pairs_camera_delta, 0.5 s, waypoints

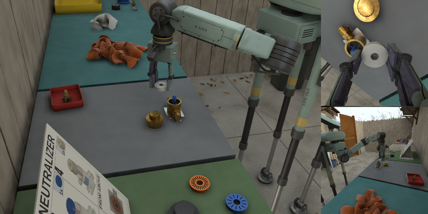R 3 -82 1068, -3 83 55, -89 -27 37, 45. Base. Camera 1484, 2 -83 -55

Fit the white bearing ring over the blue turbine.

position x=+46 y=+20 z=-4 rotation rx=+0.1 ry=-6.6 rz=-5.1 grip=-4 | base forward=+0 left=+0 turn_left=+0.0
